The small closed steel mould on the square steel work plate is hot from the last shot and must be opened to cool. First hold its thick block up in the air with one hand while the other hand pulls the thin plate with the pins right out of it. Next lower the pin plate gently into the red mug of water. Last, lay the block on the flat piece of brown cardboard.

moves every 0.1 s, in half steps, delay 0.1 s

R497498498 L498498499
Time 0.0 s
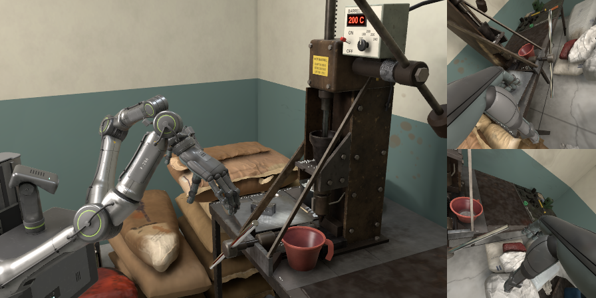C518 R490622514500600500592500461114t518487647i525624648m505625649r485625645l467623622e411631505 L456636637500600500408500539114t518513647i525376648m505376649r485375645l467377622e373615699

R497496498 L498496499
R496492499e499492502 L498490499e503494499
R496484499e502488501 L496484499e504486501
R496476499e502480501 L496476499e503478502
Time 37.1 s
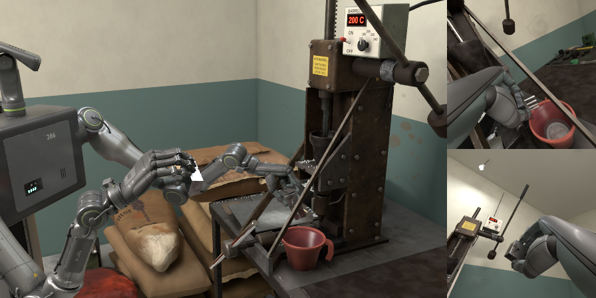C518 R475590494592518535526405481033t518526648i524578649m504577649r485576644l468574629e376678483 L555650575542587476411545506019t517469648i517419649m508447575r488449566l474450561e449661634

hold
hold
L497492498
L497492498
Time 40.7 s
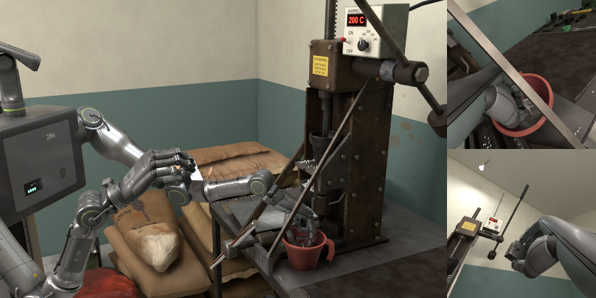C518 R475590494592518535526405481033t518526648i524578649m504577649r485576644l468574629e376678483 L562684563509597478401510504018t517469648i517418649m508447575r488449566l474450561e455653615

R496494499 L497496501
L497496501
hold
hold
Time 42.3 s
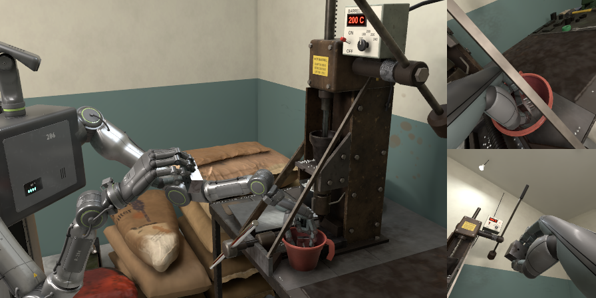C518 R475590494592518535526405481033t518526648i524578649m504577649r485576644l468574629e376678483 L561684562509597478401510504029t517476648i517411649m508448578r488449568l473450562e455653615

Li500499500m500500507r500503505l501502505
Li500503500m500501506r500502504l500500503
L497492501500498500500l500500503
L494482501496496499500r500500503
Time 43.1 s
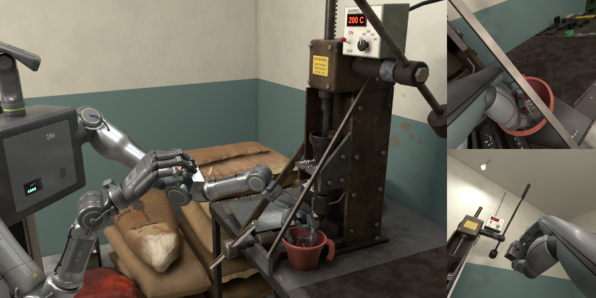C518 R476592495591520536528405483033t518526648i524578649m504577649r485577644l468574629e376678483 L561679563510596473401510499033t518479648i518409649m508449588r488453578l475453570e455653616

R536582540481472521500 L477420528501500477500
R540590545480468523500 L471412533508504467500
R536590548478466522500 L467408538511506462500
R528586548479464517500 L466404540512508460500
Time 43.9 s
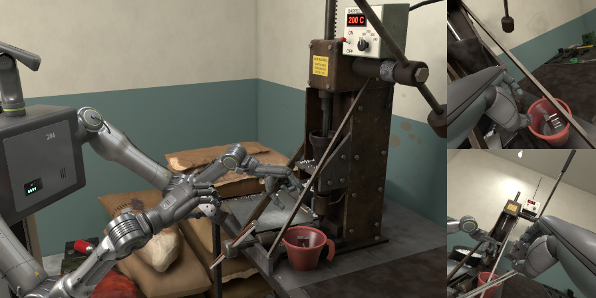C518 R486624512565548560547413519033t518527648i524578649m504578649r485577645l468574629e378676482 L552648574543587475411545506033t518479648i518409649m508449588r488452578l475453571e449661632

R486558539492456497500 L413464479471520507500
R480550534496456492500 L406476472466520516500
R476540530500456486500 L406478469463520519500
R473532523505458482500 L406482464463522519500
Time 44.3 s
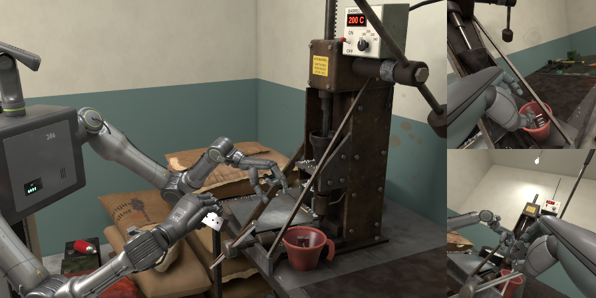C518 R484635520548549573538414534033t518527648i524578649m504578649r485577645l468574629e380675482 L537642570536583457411544509033t518479648i518409649m508449588r488452578l475453571e446663641

R472524517509460479500 L411482458463522519500
R470516509514464476500 L415484454463522519500
R470508502518468473500 L419484449462522518500
R471504493522474471500 L422486444462522518500
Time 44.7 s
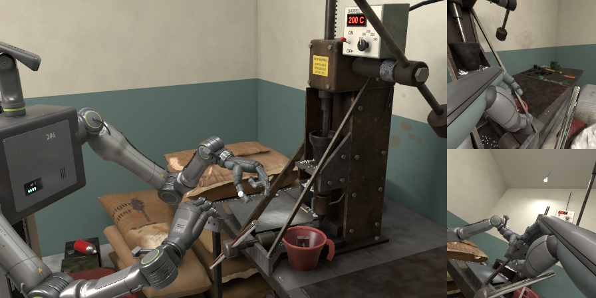C518 R479639523535539585518408535033t518527648i524578649m504578649r485577645l468574629e382673481 L521639562521574436408537512033t518479648i518409649m508449588r488452578l475453571e442666646

R473498487525478469500 L423488442463522519500
R476496482528482468500 L426488442463522519500
R478492476529488467500 L427488440463522519500
R481490471531494468500 L425488439462522518500
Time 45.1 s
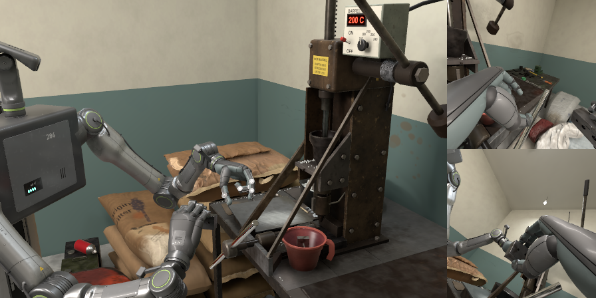C518 R475639522529519594497402521033t518527648i524578649m504577649r485577645l468574629e384672480 L508637552505559420406529516033t518479648i518409649m508449588r488452578l475453571e437670646

R484490466533498469500 L425490439465522517500
R485488464534500470500 L425488439465522517500
R487488465531502470500 L427488440465520517500
R488490471525502476500 L426490442465520517500
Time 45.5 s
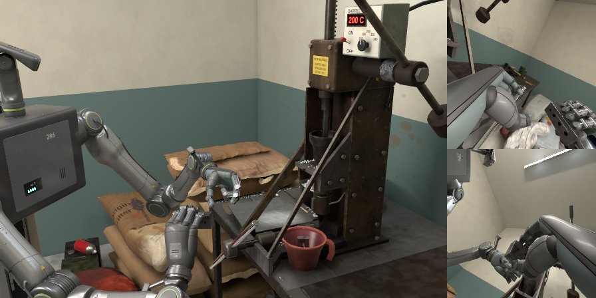C518 R472637516529495595478402501033t518527648i524578649m504577649r485577645l468574629e385670480 L494634540488540409405523523033t518479648i518409649m508449588r488452578l475453571e431677640

R490492479519500482500 L429490444466520516500
R493492488 L440492453471516512500
L457494464479512510500
hold
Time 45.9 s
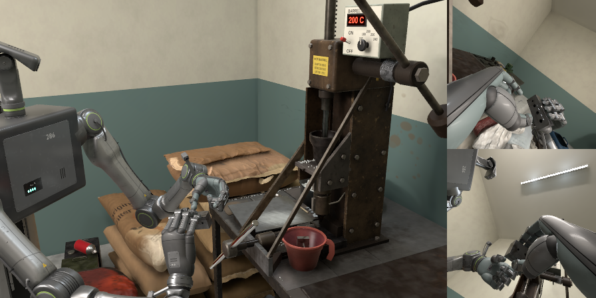C518 R471636512529482594469405491033t518527648i524578649m504577649r485577645l468574629e387668480 L482632531476520405406520528033t518479648i518409649m508449588r488452578l475453571e422684630

L488496492496504502500
hold
hold
L497498501
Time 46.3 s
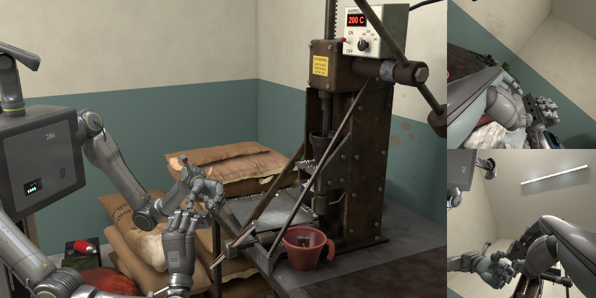C518 R471636512529482594469405491033t518527648i524578649m504577649r485577645l468574629e388668480 L480632529473517405407519530033t518479648i518409649m508449588r488452578l475453571e419686627

hold
hold
R494494501 L497500501
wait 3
L498498499
Lt500506501i501493502m499499510r500501503l500501501
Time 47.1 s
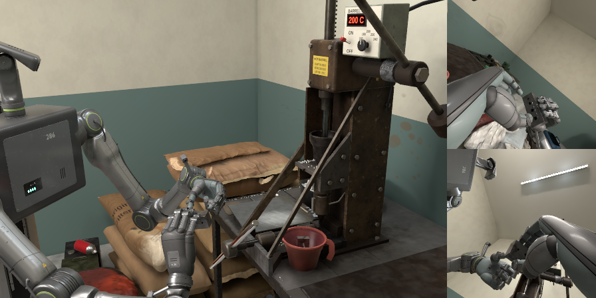C518 R471636512529482594469405491033t518527648i524578649m504577649r485577645l468574629e387668480 L481632529473517405407519530033t518479648i518409649m508449588r488452578l475453571e419686627

Lt500517502i503485502m498493531r500503521l502505511
Lt500527500i506474500m497464553r497479554l500495539
Lt500526498i506475498m497438547r495435561l495460556
Lm498445526r496429541l488425539
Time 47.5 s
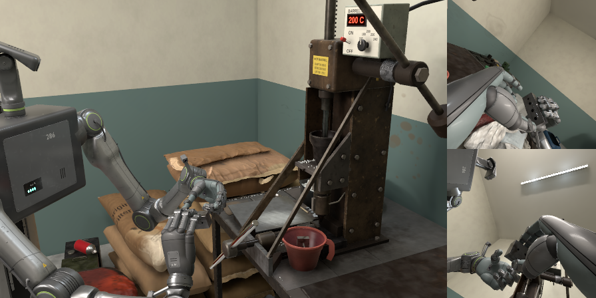C518 R471636512529482594469405491033t518527648i524578649m504577649r485577645l468574629e387668480 L481632529473517405407519530076t518501649i522387651m503429635r487446621l476456600e419686627

Lt500507498m502467505r500448511l492432510
Lm501482500r501477498l497463492
Li500499500r501490498l501489494
Ll500493497
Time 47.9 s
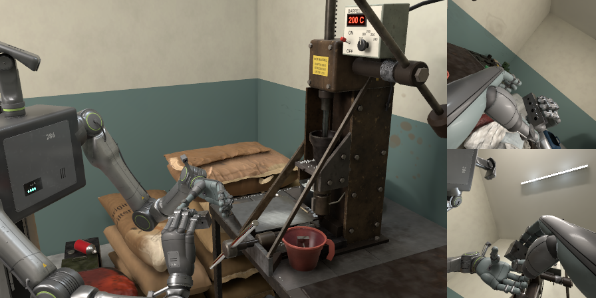C518 R471636512529482594469405491033t518527648i524578649m504577649r485577645l468574629e387668480 L481632529473517405407519530114t518513647i525376648m505378649r485378645l468383625e419686627

hold
L494498494t500498501i500502501m500503500r500502500l499498499
L489500476500498500500
L482502455498496499500r500502500
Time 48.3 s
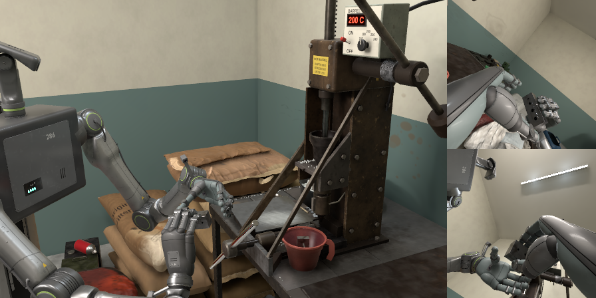C518 R471636512529482594469405491033t518527648i524578649m504577649r485577645l468574629e387668480 L481632529473517405407519530114t518512647i525378649m505377649r485376645l467378623e419686627

L478506435
L476508431499498497500
L479506441501498498500
L484504458
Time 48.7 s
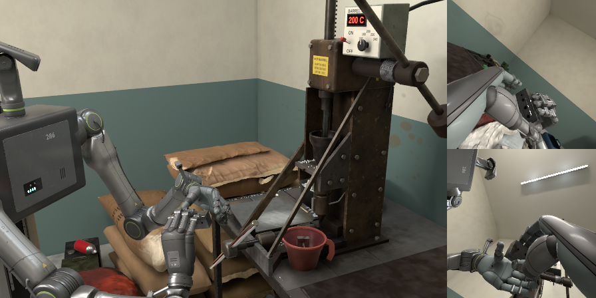C518 R471636512529482594469405491033t518527648i524578649m504577649r485577645l468574629e387668480 L478634518475517405406520528114t518511648i525378649m505378649r485378645l467379623e414688614

Rt502548480m501491497
hold
hold
hold
hold
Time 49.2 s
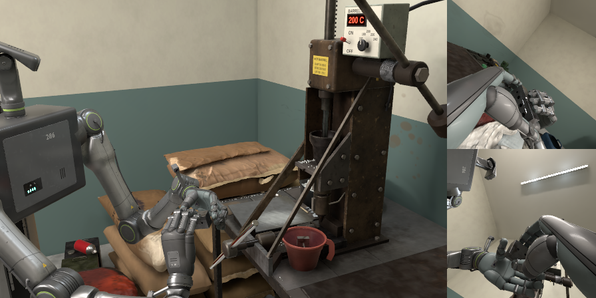C518 R471636512529482594469405491033t518527648i524578649m505578649r485577644l468574629e387668480 L476634514476517405406520528114t518511648i525378649m505378649r485378645l467379623e410688607

hold
L497496501
hold
hold
L497496501
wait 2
Lt500496500i500503500m500503500r500503500l500501501
Lt500493500i500506500m500507500r500506500l500504502
Lt500490500i500508500m500510500r500509500l500506503
Lt500490500i500509500m500511500r500510500l500506503
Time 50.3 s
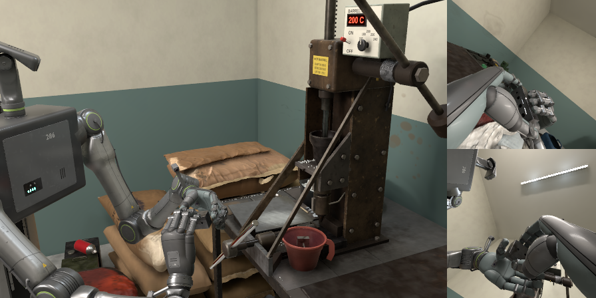C518 R471636512529482594469405491033t518527648i524578649m505578649r485577644l468574629e387668480 L476634514476517405406520528107t518506648i525382649m505381649r485381645l467381625e411688607

Lt500489500i500510500m500511500r500510500l500506503
Lt500489500i500511500m500510500r500510500l500507503
Lt500494500i500501500m500501500r500505500
Lt501475500i500508501m500505500
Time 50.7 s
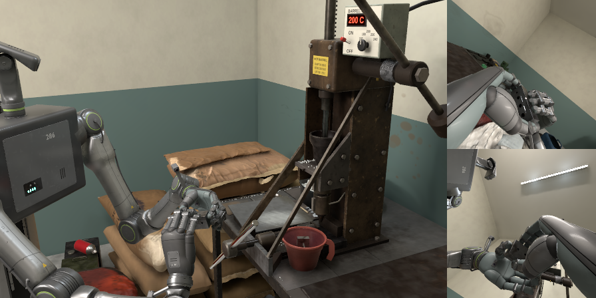C518 R471636512529482594469405491033t519527648i524578649m505578649r485576644l468574629e387668480 L476634514476517405406520528088t518498648i525392649m505392649r485394645l467390629e411688607

Lt502457496i500518500m500510499
Lt503449492i500524499m500514499
Li499525499m500515499
Lt503451491i499526499m500517498r500501500l500501500
hold
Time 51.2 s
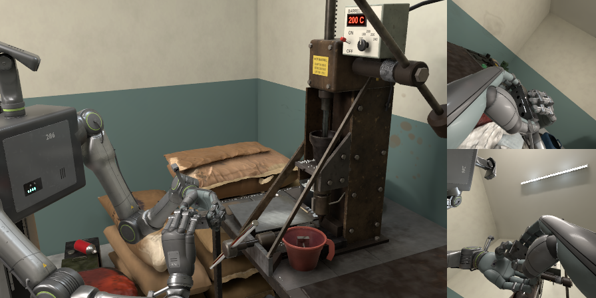C518 R471636512529482594469405491033t518527648i524578649m505578649r485576644l468574629e388668480 L476634514475517405406520528086t518495648i525392649m505391649r485396645l467394630e411688607

Ll500499500
hold
hold
R494498501500500500500t499531491i500485495m500495498r500498500
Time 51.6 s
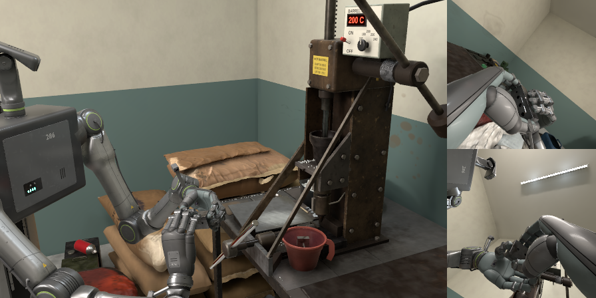C518 R471636512529482594469405491033t519527648i524578649m505577649r485576644l468574629e388668480 L476634514475517405406520528086t518494648i525392649m505391649r485396645l468397631e411688607

Rt500505499i500497499m500499500r500499500
Rt500499500i500501500m500501500r500501500l500501500
hold
Rt500502500i500502500m500502500r500502500l500502500
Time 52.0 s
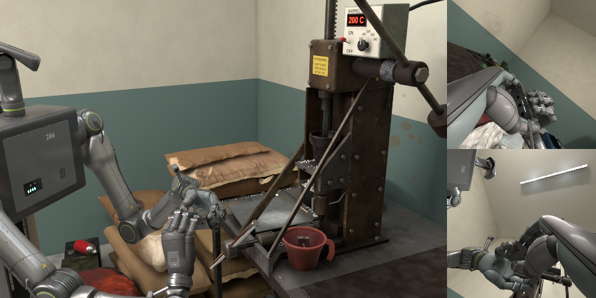C518 R471636512529482594470405491037t518523648i524578649m505578649r485576645l468574629e387669480 L476634514475517405406520528086t517494648i524391649m504391649r485397645l468395630e410688607

Rt501502499i500502500m500502500r500502500l500502500
Rt501500499i500504500m500504500r500504500l500504500
Rt501499499i500507500m500507500r500508500l500511500
Rt501498500i500510500m500510500r500511500l500515500
Rt500496500i500510500m500510500r500511500l500515500
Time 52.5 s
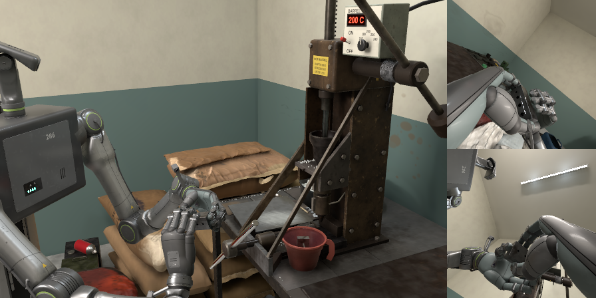C518 R471636512529482594469405491045t518520648i524583649m505583649r485582645l468581630e387669480 L476634514476517405406520528086t516494648i524391649m504391649r485397645l468395630e411688607

Rt500497500i500506500
Rt500499500
Rt500501500 Lt508452492i500527499
hold
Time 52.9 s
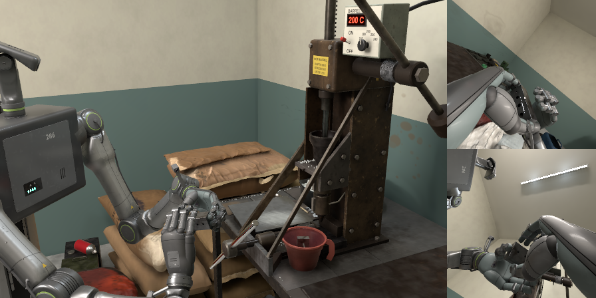C518 R471636512529482594469405491058t518517648i524593649m505593649r485593645l468595630e387669480 L476634514476517405406520528086t514494648i524391649m504390649r485397645l468395630e411688607

R496498495 L498494506
R492500483t500501500 L503490521
R487504465 L507488540
R480508446 L513486564
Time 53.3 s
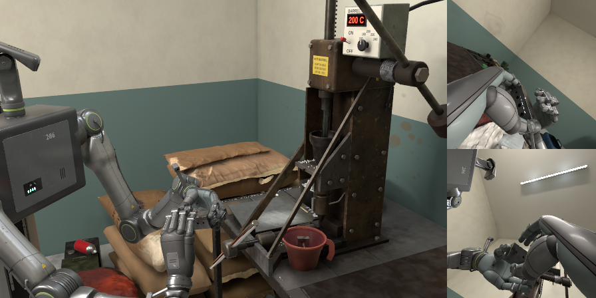C518 R471636510529482594469405491056t518518648i524593649m505593649r485593645l468595630e387669479 L477634516475517405406520528086t515494648i524391649m504390649r485397645l468395630e411688608

R477510437 L519488584504498501500
R479508441 L522494605513494502500
R483506457 L523502618522492503500t508451491
L523512625528490502500
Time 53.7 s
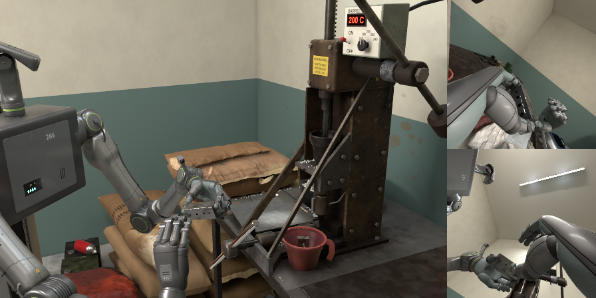C518 R468638500529482594469405491056t518519648i524593649m505593649r485593645l468595630e385668473 L481633531477522405405518527086t516494648i524391649m504390649r485397645l468395630e417687625

R493498493 L524518626531488504500
L524520626534488503500
L524520624534488503500
L522520622534488503500
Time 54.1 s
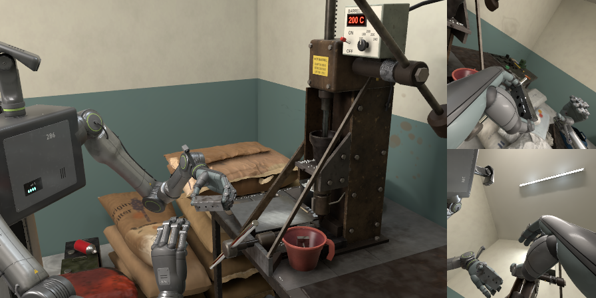C518 R467638498529482594469405491056t518519648i524593649m505593649r485593645l468595630e384668471 L486638554483539409403511523086t517494648i524391649m504390649r485397645l468395630e424678653

L522520622534486503500
L522520622534486503500
L522520622537486503500
L522520622537486503500
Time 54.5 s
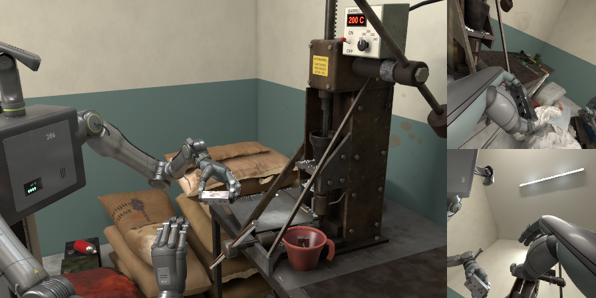C518 R467638498529482594469405491056t518519648i524593649m505593649r485593645l468595630e384668471 L490644576489556418401505516086t517494648i524391649m504390649r485397645l468395630e426664679

L520520621537486503500
L520518621534486503500
L520518621534486503500
L520518621535486502500
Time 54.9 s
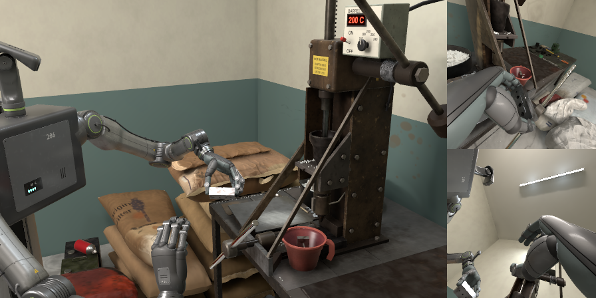C518 R467638498529482594469405491056t518519648i524593649m505593649r485593645l468595630e384668471 L495649598494572431400500508086t518494648i524391649m504390649r485397645l468395630e423647698

L518520622537486503500
L518520622537486503500
L518518622536486504500
L518516622536484504500
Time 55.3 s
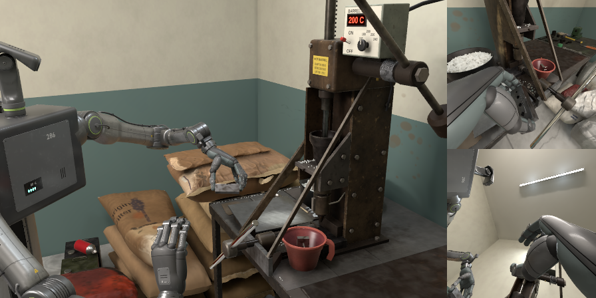C518 R467638498529482594469405491056t518519648i524593649m505593649r485593645l468595630e384668471 L499654620498585448400497499085t518494648i524391649m504390649r485397645l468395630e419630711

L516516621535484502500t504452491
L516516621535486502500
L516516621535486502500
L515516623534486503500
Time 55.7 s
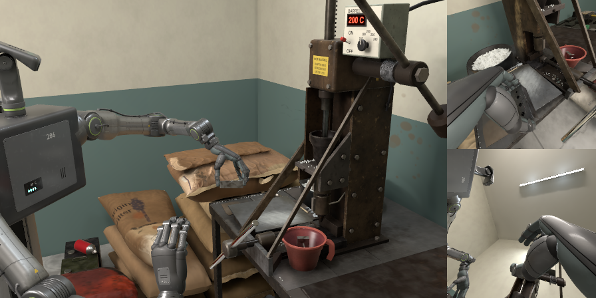C518 R467638498529482594469405491056t518519648i524593649m505593649r485593645l468595630e384668471 L503659642500594466401497490085t519494648i524391649m504390649r485397645l468395630e415617718

L515516623535486502500
L515516623535486502500
L514524617535486502500
L513544604529488503500
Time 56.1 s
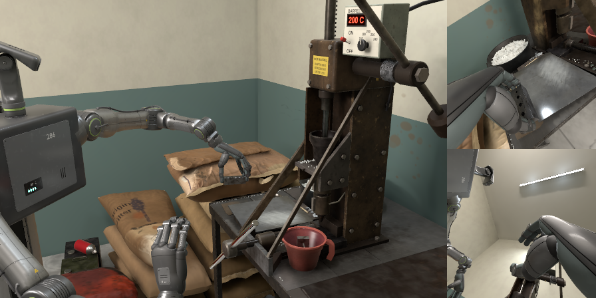C518 R467638498529482594469405491056t518519648i524593649m505593649r485593645l468595630e384668471 L507664665501599486402498481085t519494648i524391649m504390649r485397645l468395630e412609721

L508564582525490502500t502452491
L504580548
L500578519
L497568501
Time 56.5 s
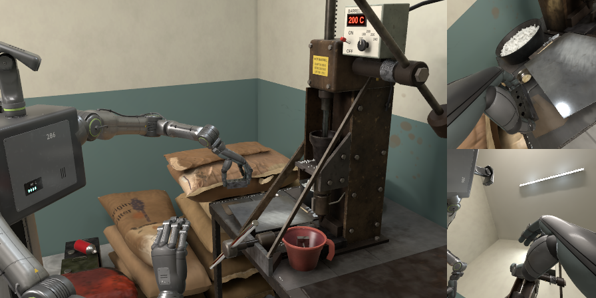C518 R467638498529482594469405491056t518519648i524593649m505593649r485593645l468595630e384668471 L509676679500600499403500475085t519494648i524391649m504390649r485397645l468395630e410617720

L496548495
L496522495
L497504498
hold
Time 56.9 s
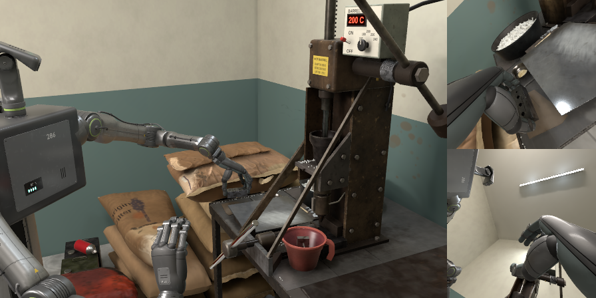C518 R467638498529482594469405491056t518519648i524593649m505593649r485593645l468595630e384668471 L509685679500600500403500475085t519494648i524391649m504390649r485397645l468395630e408629717

hold
hold
Lt501452491m501518498
hold
R497498498 L497490498
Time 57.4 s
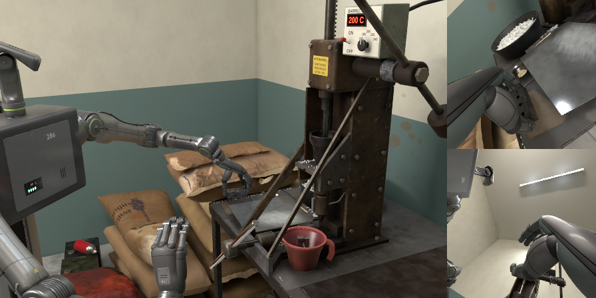C518 R467638498529482594469405491056t518519648i524593649m505593649r485593645l468595630e384668471 L509686679500600500403500475085t518494648i525391649m505390649r485397645l468395630e408630717

hold
hold
R497498498 L497500498502498501500
L497514498
L495534497502498501500
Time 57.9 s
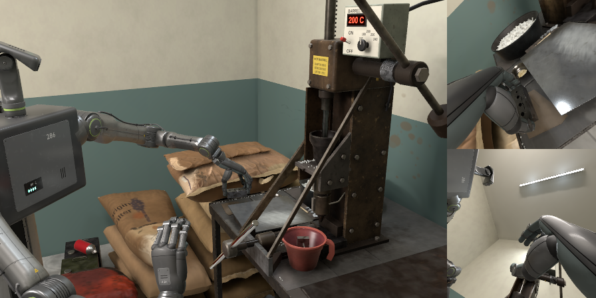C518 R467638498529482594469405491056t518519648i524593649m505593649r485593645l468595630e385668471 L508686679500600500403500475085t517494648i525391649m505390649r485397645l468395630e408630717

L494546498
L494544498502498501500
L496530499
L497516498
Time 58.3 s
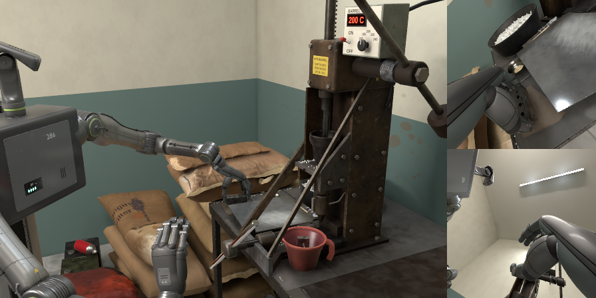C518 R467639498529482594469405491056t518519648i524593649m505593649r485593645l468595630e385668471 L508694678499600500403499474085t517494648i525391649m505390649r485397645l468395630e407638714

L497506498
L497502498502500501500
hold
hold
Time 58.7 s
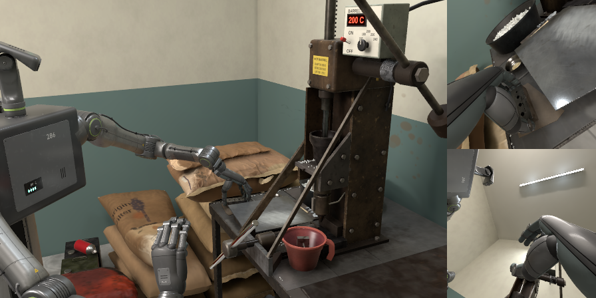C518 R467639498529482594469405491056t518519648i524593649m505593649r485593645l468595630e385668471 L508698678498600501404499474085t517494648i525391649m505390649r485397645l468395630e406642712

hold
L497494498
L498498499
L498500499
L498492499
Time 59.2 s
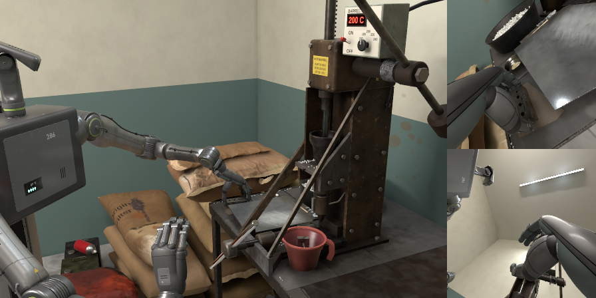C518 R467639498529482594469405491056t518519648i524593649m505593649r485593645l468595630e385668471 L508698678498600501404499474085t517494648i525391649m505390649r485397645l468395630e406642712

hold
hold
hold
L496492499
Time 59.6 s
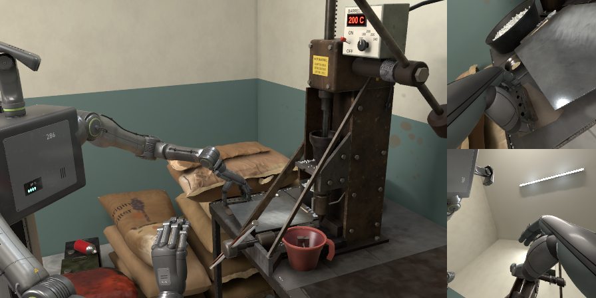C518 R467638498529482594469405491056t518519648i524593649m505593649r485593645l468595630e385668471 L508698678498600501404499474085t517494648i525391649m505390649r485397645l468395630e406642711

Lt504453491
L497496501t503457494i499525499m500516499
Lt501480500i500511501m500507500l500499500
Lt499500500i500499500m500500501l500499500
Lm500499500r500499500
Lt500500499i500499500
Lm500499500r500498500l500498499
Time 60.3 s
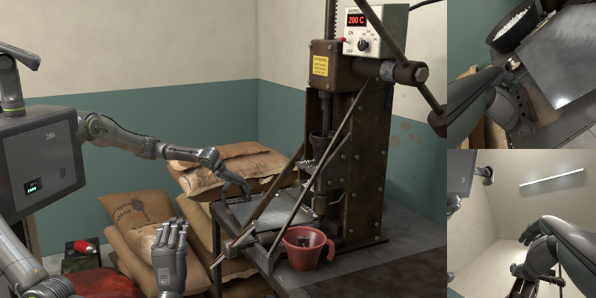C518 R467638498529482594469405491056t518519648i524593649m505593649r485593645l468595630e385668471 L508698678499600501404499474089t517496648i525389649m505389650r485396645l468395630e406642712

Lt500501500i500499500m500498500r500497500l500497499
Lt500505500i500495500m500494500r500493500l499493497
Lt500511500i500491500m500492500r500489500l500491497
Lt500511500m500490500r500488500l500491497
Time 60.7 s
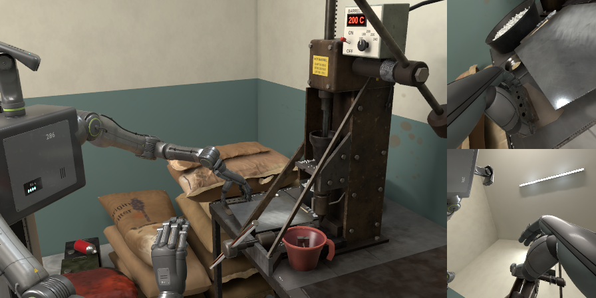C518 R467638498529482594469405491056t518519648i524593649m505593649r485593645l468595630e385668471 L508698678498600501404499474098t517500648i525385649m505384649r485391645l468394630e406642712

L497498498i500494499m500494499r500491500l500491496
Li500498500m500498500l499492496
Lt501499500m500501500
L498488499i500501500m500502500
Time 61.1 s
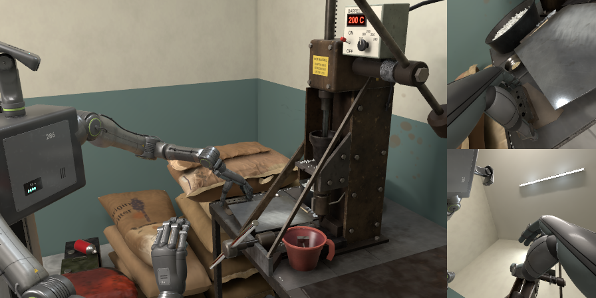C518 R467638498529482594469405491056t518519648i524593649m505593649r485593645l468595630e385668471 L508698678498600501404498474114t517509648i525377649m505377649r485380645l468386627e406642711

L497476501i500502500m500503500l499495498
L497458501i500502500
L497444498l499496498
L493424493
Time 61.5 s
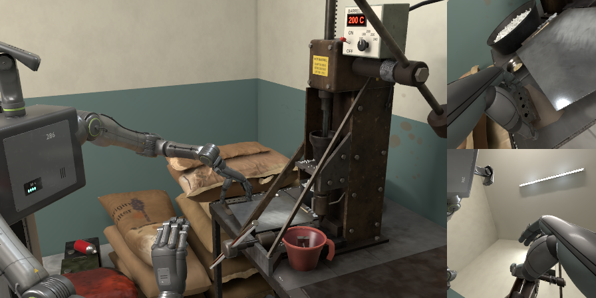C518 R467638498529482594469405491056t518519648i524593649m505593649r485593645l468595630e385668471 L508694678498600501404498474110t518508648i525380649m505380649r485380645l467382625e407640713

L488406485
L477398473
L469400460
L463410454
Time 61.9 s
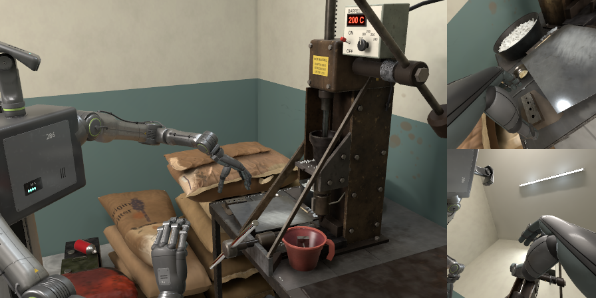C518 R467638498529482594469405491056t518519648i524593649m505593649r485593645l468595630e385668471 L506678675498600501404499474110t518508648i525380649m505380649r485380645l467383625e409627717

L467420456
L471436464
L477452473
L485468483
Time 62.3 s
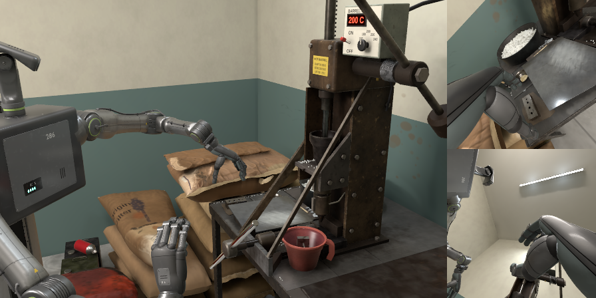C518 R467638498529482594469405491056t518519648i524593649m505593649r485593645l468595630e385668471 L500665668498600502404499474110t518508648i525380649m505380649r485380645l467383625e412614720

hold
hold
hold
hold
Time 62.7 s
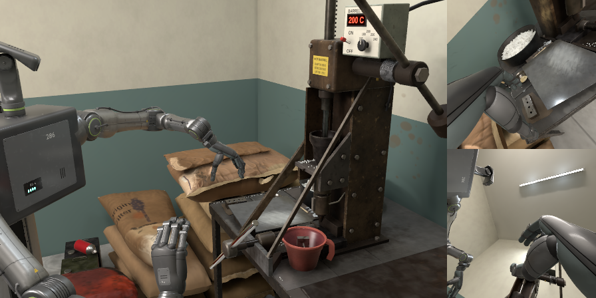C518 R467638498529482594469405491056t518519648i524593649m505593649r485593645l468595630e385668471 L499663667498600501404498474110t518508648i525380649m505380649r485380645l467383625e412610720

hold
hold
hold
hold
